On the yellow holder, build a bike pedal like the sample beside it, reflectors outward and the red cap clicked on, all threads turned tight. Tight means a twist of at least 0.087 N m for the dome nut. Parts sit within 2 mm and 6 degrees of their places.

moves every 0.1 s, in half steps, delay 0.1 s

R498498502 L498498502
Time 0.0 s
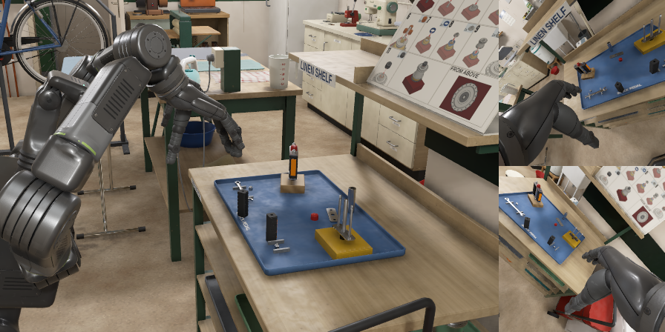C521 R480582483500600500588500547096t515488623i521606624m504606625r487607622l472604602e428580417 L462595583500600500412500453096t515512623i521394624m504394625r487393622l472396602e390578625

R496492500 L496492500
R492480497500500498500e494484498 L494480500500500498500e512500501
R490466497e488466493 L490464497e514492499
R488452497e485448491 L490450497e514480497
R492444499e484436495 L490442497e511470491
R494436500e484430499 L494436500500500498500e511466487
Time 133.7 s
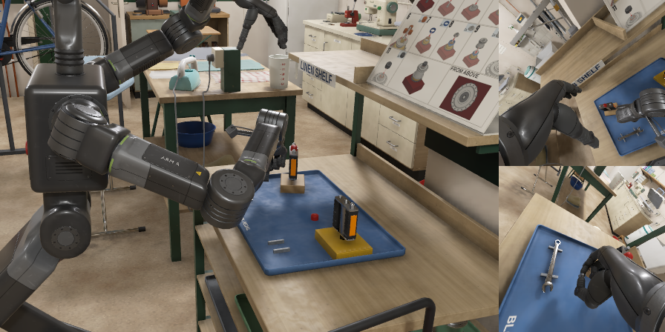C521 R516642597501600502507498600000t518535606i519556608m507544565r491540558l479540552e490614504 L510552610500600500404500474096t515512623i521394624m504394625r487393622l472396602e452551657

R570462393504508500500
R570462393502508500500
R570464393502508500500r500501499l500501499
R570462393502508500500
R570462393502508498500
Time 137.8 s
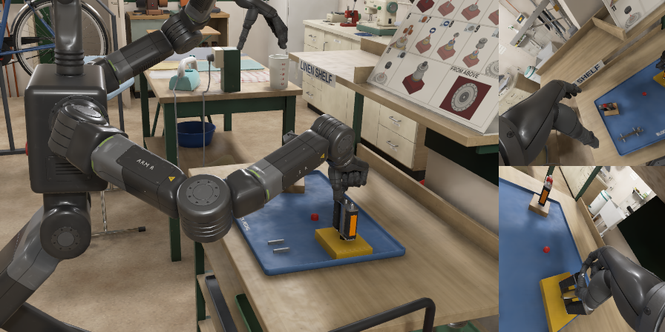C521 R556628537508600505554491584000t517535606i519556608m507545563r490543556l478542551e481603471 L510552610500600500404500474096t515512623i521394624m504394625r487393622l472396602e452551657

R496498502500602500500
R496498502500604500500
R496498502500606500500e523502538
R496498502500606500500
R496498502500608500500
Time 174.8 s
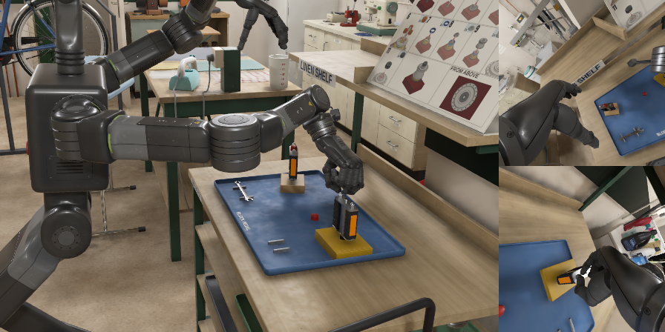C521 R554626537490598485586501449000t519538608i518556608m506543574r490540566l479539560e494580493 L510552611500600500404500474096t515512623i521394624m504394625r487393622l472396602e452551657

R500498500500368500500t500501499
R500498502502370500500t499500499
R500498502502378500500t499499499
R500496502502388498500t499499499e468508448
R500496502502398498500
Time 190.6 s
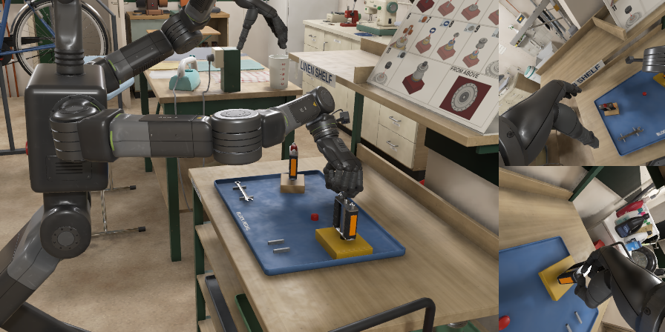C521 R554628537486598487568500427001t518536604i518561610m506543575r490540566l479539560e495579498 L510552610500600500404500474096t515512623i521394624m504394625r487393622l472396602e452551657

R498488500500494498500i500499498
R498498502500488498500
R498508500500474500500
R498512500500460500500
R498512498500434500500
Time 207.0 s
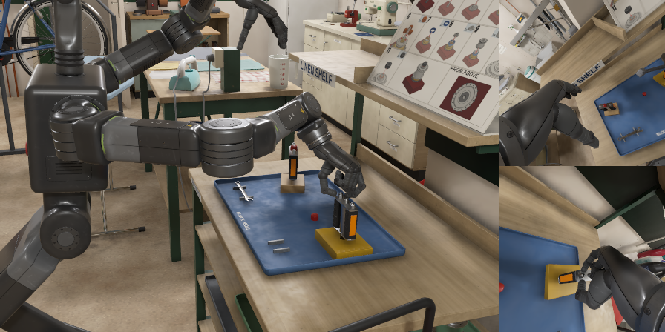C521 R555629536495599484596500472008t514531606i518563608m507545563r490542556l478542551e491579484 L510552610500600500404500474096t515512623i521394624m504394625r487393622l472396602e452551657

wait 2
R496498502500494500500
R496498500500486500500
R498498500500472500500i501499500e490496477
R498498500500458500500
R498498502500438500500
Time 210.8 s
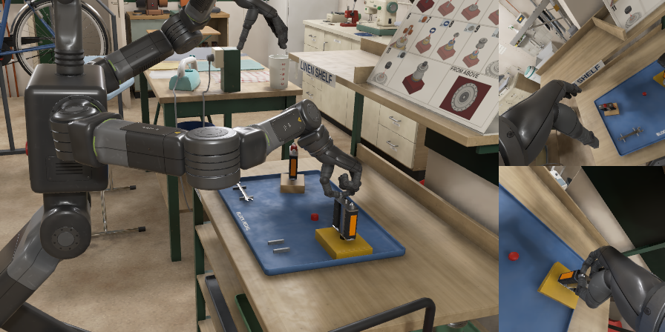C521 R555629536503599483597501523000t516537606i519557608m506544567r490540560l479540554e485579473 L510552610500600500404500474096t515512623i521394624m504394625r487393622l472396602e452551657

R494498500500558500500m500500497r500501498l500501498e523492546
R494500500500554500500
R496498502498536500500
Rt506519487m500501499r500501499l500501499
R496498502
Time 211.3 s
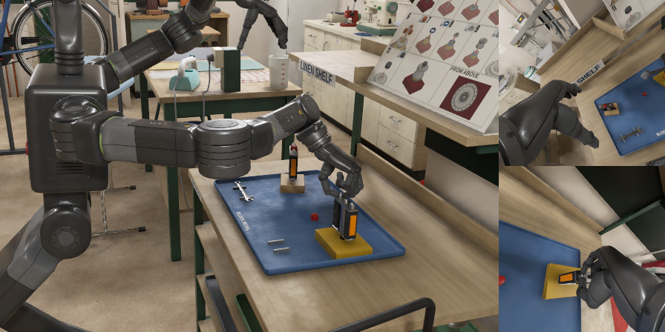C521 R555629536497599484599500483000t514536606i519557608m506544563r490541557l478541552e489578481 L510552610500600500404500474096t515512623i521394624m504394625r487393622l472396602e452551657

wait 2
Rt505514492i503486491
Rt502504498i501495498
Rt500499500i500501500
Rt500498500
Rt500497500i500502500
Rt500497500i500503500
Rt500497500i500504500
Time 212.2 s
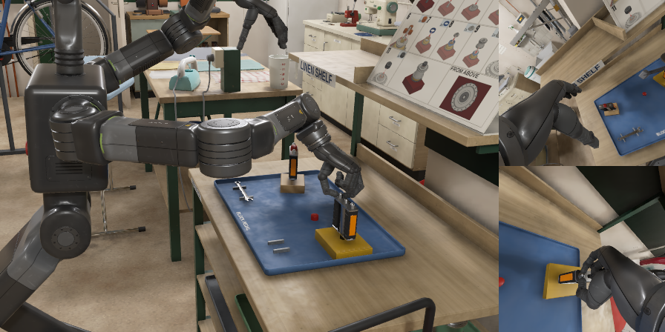C521 R554629536496598483598500480002t514535606i519559608m506545563r490542556l478542551e490578482 L510552610500600500404500474096t515512623i521394624m504394625r487393622l472396602e452551657

hold
Ri500503501
hold
R498492498500496500500
R501472492500484500500
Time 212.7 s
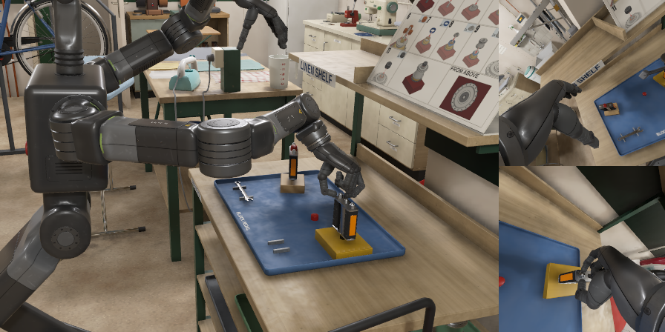C521 R554629536496598483598500480007t514532606i519562608m506545563r490542556l478542551e490578482 L510552610500600500404500474096t515512623i521394624m504394625r487393622l472396602e452551657

R503452484500468500500i499501500m500500501r500500501l500500501
R508446471500442500500t501500500i499500499m500499505r500499504l500499501
R511460461500420500500t502500500m500500506l501498505
R514482451502408500500t503500501i500499500m500500506r500497504l500499503e451504422
R514502451502410500500m500500506r500499505l501499506e458514437
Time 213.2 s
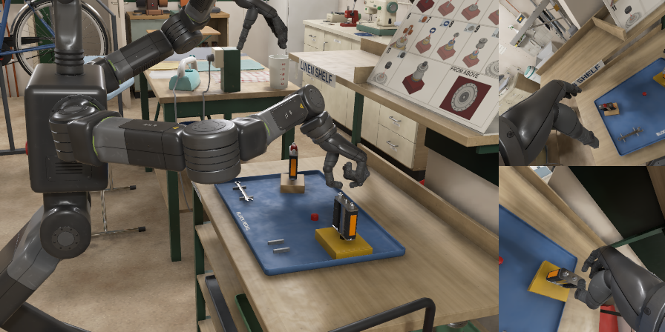C521 R557620530503598482598501521007t516532606i518563607m506544568r490541560l478540554e485577472 L510552610500600500404500474096t515512623i521394624m504394625r487393622l472396602e452551657

R511520459502424498500t501500500m500499505l500499504e465518451
R508530473500442498500m500500502r500501503
R503520486500468498500m500500502r500500502l500500502
hold
R496498500500498500500
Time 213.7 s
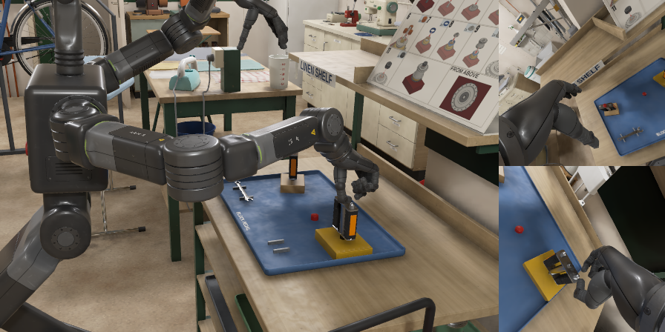C521 R560625523511599487576500565006t517532606i518562608m506544573r490540565l478539559e478580462 L510552610500600500404500474096t515512623i521394624m504394625r487393622l472396602e452551657

hold
hold
hold
R498502502500490500500
R498506502500482500500
R498510502500482500500
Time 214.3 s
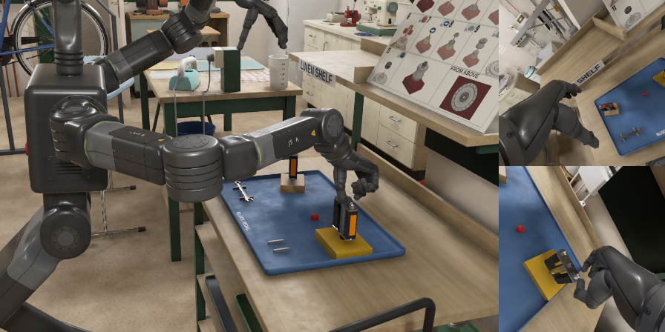C521 R559625523511599487575500566006t517532606i518562608m506543574r490540565l478540559e477580462 L510552610500600500404500474096t515512623i521394624m504394625r487393622l472396602e452551657

R498510502500488500500
R498512502
R498512502
hold
hold
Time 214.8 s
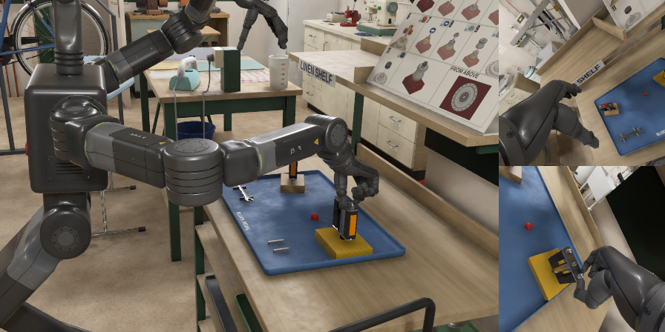C521 R560628523512599488568500573006t517532606i518562608m506543574r490540565l478540559e477582462 L510552610500600500404500474096t515512623i521394624m504394625r487393622l472396602e452551657

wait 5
R498496502
hold
hold
R498496502t500505500i500495500
hold
Ri500495500
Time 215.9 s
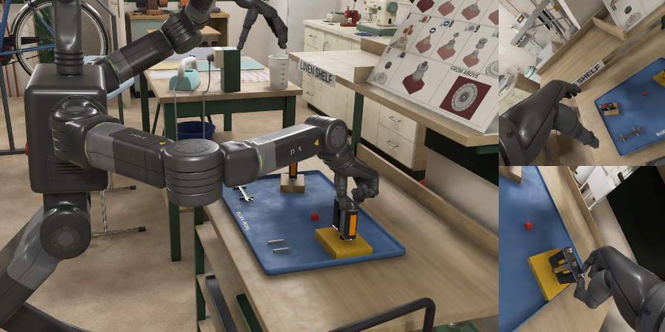C521 R560629523512599488568500573003t517534606i518560608m506543574r490540565l478540559e478582462 L510552610500600500404500474096t515512623i521394624m504394625r487393622l472396602e452551657

Rt501497500i501495500
Rt501500499i501496498
Rt501509494i502490493m500500498r500501498l500500498
Rt502517490i503484488m500500497r500500497
Rt501513493i502488492m500500497l501500497
R496496502500508498500t501515492i503485491m500500497r500500497
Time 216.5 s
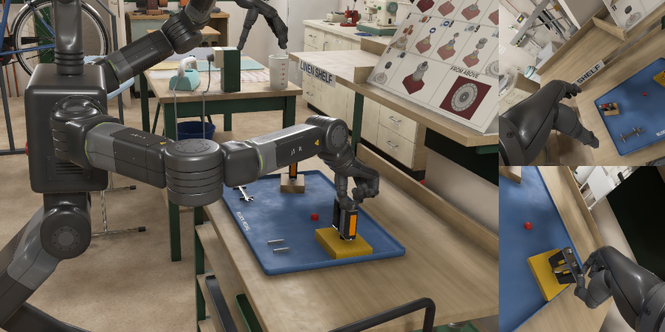C521 R560629523512599488568500573000t518535605i519556607m506543573r490540564l478540558e478582462 L510552610500600500404500474096t515512623i521394624m504394625r487393622l472396602e452551657

R496496502500522498500t501517490i502483489m500500497r500500497l501501498
R496496502500536498500t502519489i502481487m500500497l500500498
R496496502500544500500t503520487i503481486m500500497r500500497l500500498
R498496500500548500500m500500497l500500498
R498496500500550500500m500500497r499501497l500501498
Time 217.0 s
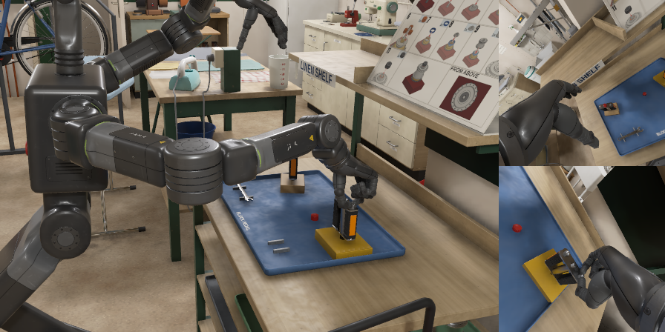C521 R560628523510598486582500558000t516536606i519556608m506544568r491540560l479540555e478582462 L510552610500600500404500474096t515512623i521394624m504394625r487393622l472396602e452551657

R498496500500550500500
R498496498500550500500m500501498l500501498e517490521
R496496498500550500500
R496496498498550500500t508520486m500501498r500501499
R496496498500540500500
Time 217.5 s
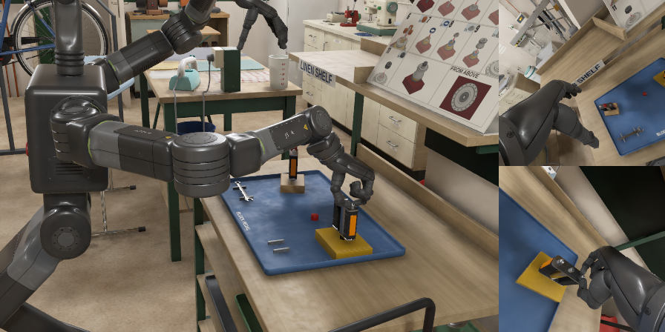C521 R559628523504599483598500522000t512535606i519556608m506544564r490541557l478541552e481580466 L510552610500600500404500474096t515512623i521394624m504394625r487393622l472396602e452551657

R496496498500524500500
Rt510521485i504481486r500502499l500501499
hold
hold
R496498496
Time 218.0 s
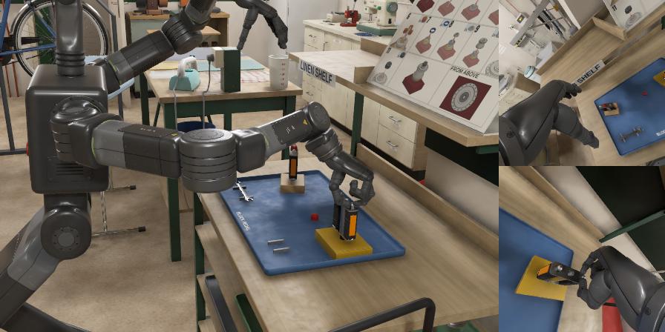C521 R559628523501599483600500504000t513535607i519556608m506545563r490543556l478542551e483580469 L510552610500600500404500474096t515512623i521394624m504394625r487393622l472396602e452551657

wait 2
Rt505511494i502490494
Rt499500500i500499500
Rt500499500i500501500
Rt499498500i499502500
Rt500497500i499503500
R498498502t500496500i499503500
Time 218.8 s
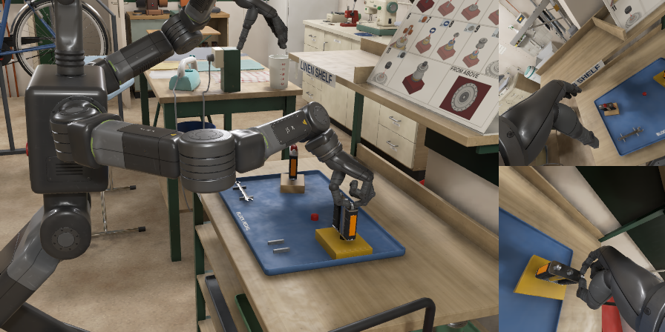C521 R559628522501598483600500503002t513534607i519557609m506545563r490543556l478542551e483580469 L510552610500600500404500474096t515512623i521394624m504394625r487393622l472396602e452551657

Rt502497500i499505499m500499504r500498504l500498503
Rt503499500i499503499m500499506r500499503l500499503
Rr500498507l501497504
Rt502501500m500500506r500500504l501499505
R498496502500496500500m500500506r500500504l500500503
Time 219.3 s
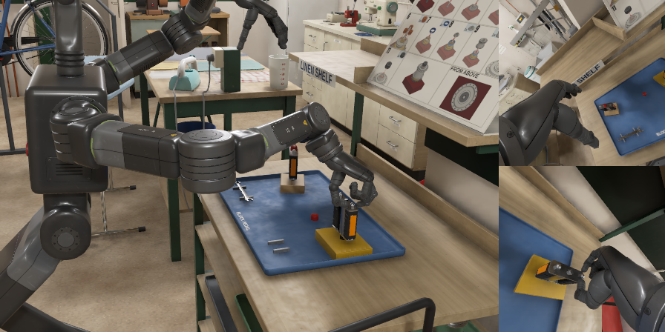C521 R559628522501599483600500503007t516531606i518562608m506544568r490542559l478541554e483580469 L510552610500600500404500474096t515512623i521394624m504394625r487393622l472396602e452551657

R496496502500490500500r500500502l500500503
R496496500500480500500t501500500r500500502
R496498500500468500500
R498498500500450500500r500500502l501500501
R498500502500430500500r500499501l501500501e476502470
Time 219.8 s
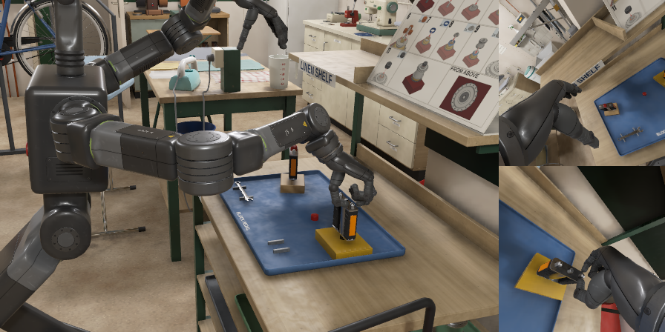C521 R559628522503599483599500515007t517532606i518562608m506544574r490541564l478539558e481580467 L510552610500600500404500474096t515512623i521394624m504394625r487393622l472396602e452551657

R498498500500416500500r500499501
R498496502500412498500r500499501l500500501
R500498502500428498500
R500498502500458498500
hold
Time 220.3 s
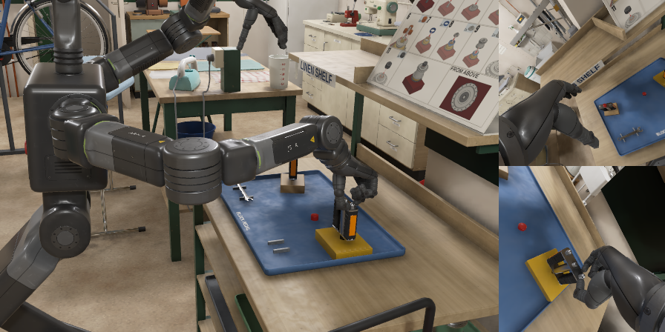C521 R559629523512598487572500569007t517532606i518562608m506544574r490540566l479539559e477582462 L510552610500600500404500474096t515512623i521394624m504394625r487393622l472396602e452551657

hold
hold
hold
hold
hold
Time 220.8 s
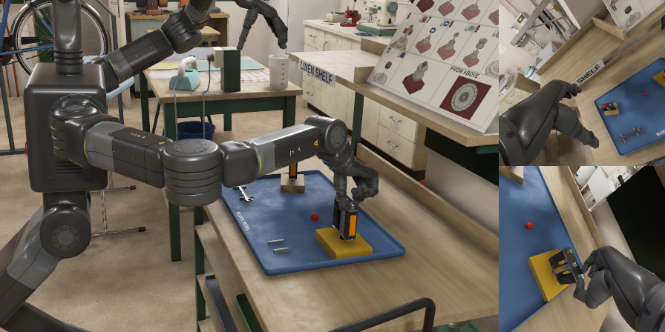C521 R560629523513598488567500574007t517532606i518562608m506544574r490540566l479539560e477582461 L510552610500600500404500474096t515512623i521394624m504394625r487393622l472396602e452551657

Rt500505500i501495500
hold
Ri501495500
Rt500497500i500495500m500500501
Rt500498499i500499499
Rt501506496i501493496m500500499r500500498l500500499
Rt502515492i503487491m500500497r500500497l500500497
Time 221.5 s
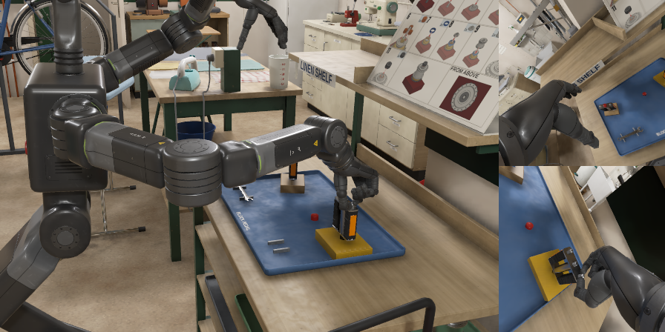C521 R560628523513598488567500574002t517533607i518557608m507543574r490540566l479539560e477582462 L510552610500600500404500474096t515512623i521394624m504394625r487393622l472396602e452551657

Rt501512494i502489493l501500497
R496498500500508500500t501509496i502491496m500500497r500500497
R498498500500522500500t501510495i502490495m500500497r500500497l501501498
R498500500500538500500t501512494i502488493m500500497l500500498
R496500500500550500500t501514492i502486491m500500497r500500497l500500498
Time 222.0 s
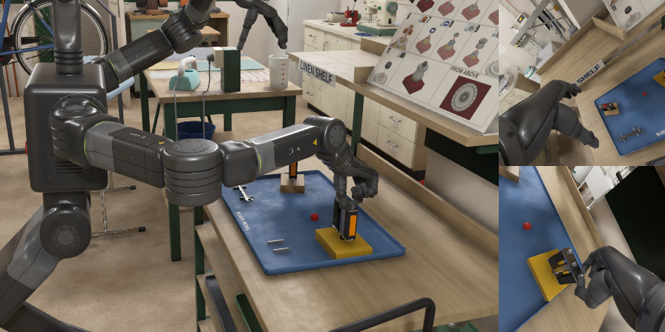C521 R560628523512598488572500570000t518535606i519556608m507544570r490540562l479540556e477582461 L510552610500600500404500474096t515512623i521394624m504394625r487393622l472396602e452551657

R496500500500556500500t502516491i502484490m500500497r500500497l500500498e509488511
R496500500500558500500t503517489i501483488m500500497l500501498
R496498498498558500500t504519488i502481486m500500497r500501497l500501498
R496498498498558500500t506519488m500500497l500501498
R496498496500546500500t507520487i504481486m500501498
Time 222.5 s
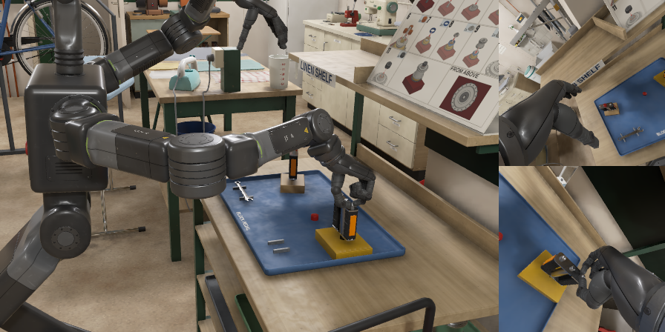C521 R559629523506599484594500534000t514536606i519556608m507544566r490540558l479541553e479580464 L510552611500600500404500474096t515512623i521394624m504394625r487393622l472396602e452551657

R496498496500528500500m500501498r499501499l500501499
hold
hold
Rt510520486r500502499
hold
hold
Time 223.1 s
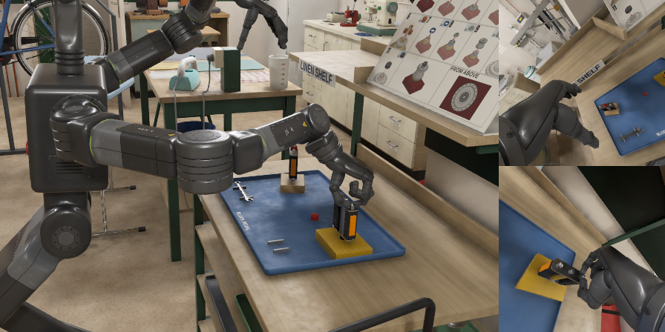C521 R559629523503599483599500513000t512536606i519557608m507545563r490542556l478542551e482580467 L510552610500600500404500474096t515512623i521394624m504394625r487393622l472396602e452551657

Rt504511494i501489494r500499500
Rt498500500i500499500
Rt499499500i501501500
Rt499498500i501502500
Rt499497500i500502499
Ri500502499
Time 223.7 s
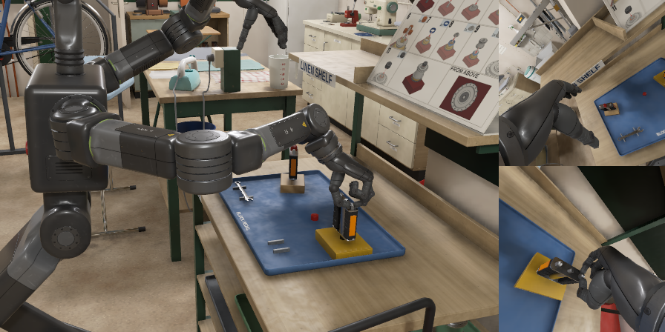C521 R559629522503598483599500512002t513535606i519558609m507545563r490542556l478542551e481580467 L510552610500600500404500474096t515512623i521394624m504394625r487393622l472396602e452551657

hold
hold
Rt501500500i500501500m500500502r500500502l500499501
Rt503501500i499501500m500499506r500500504l500500503
R498496502500492500500t504501500i499500500r500499503l501498505
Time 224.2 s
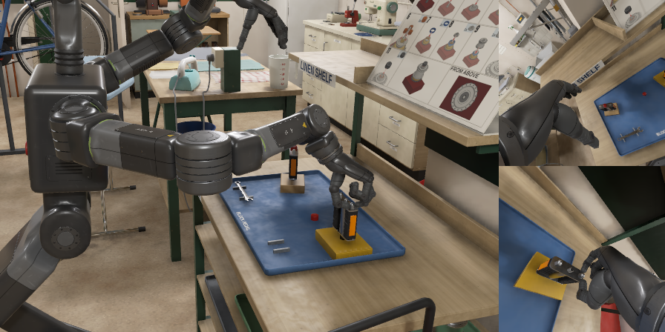C521 R559629522502598483599500512005t512532606i519560608m507545563r490542556l478542551e481580467 L510552610500600500404500474096t515512623i521394624m504394625r487393622l472396602e452551657

R498496502500478496500t504501500m500500506r500499506l500499503
R498496502502462494500m500500506l501497504
R496496502505452492500r500499504
R498496500505446490500t501500500m500500502r500500502l501499503
R498496500505446490500m500500502r500500502e474504470
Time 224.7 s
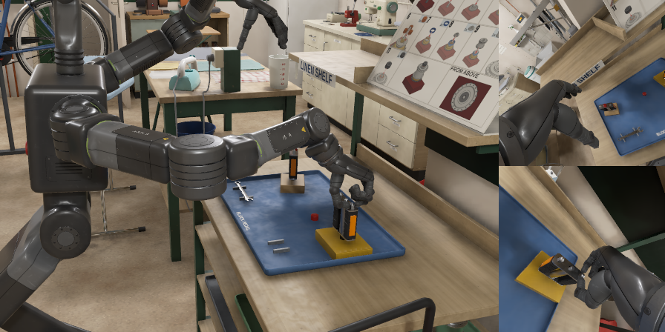C521 R559629522509599485594497533004t517533606i518561608m507544573r490540564l479538557e479581463 L510552610500600500404500474096t515512623i521394624m504394625r487393622l472396602e452551657

R498498500505454490500r500500502
R498496502502464494500l500501501
R498500502502478496500
R498500502
hold
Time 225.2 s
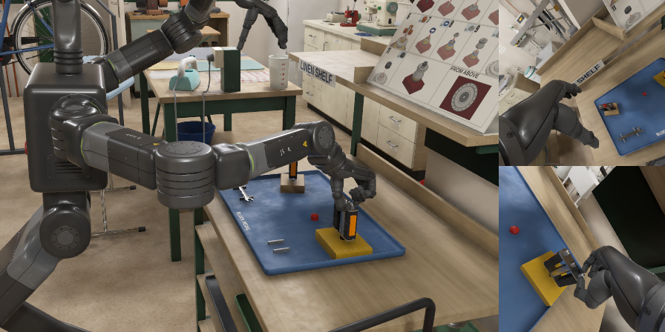C521 R560628523518598492577490563004t517533606i518561608m507543574r490540566l479539559e474582458 L510552610500600500404500474096t515512623i521394624m504394625r487393622l472396602e452551657

hold
R498500502
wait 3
Rt500504500i500495500
hold
Ri501495500
